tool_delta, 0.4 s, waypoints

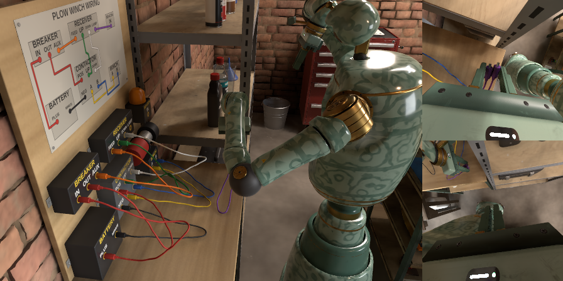R 310 376 1200, -34 94 2, 6 0 100, 6. L 82 639 1095, 3 92 38, 100 -1 -7, 29. Base. Camera 794, 0 50 87, 100 0 0

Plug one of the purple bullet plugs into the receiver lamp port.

R500500500500500500502 L474437559510486470497 B500500500
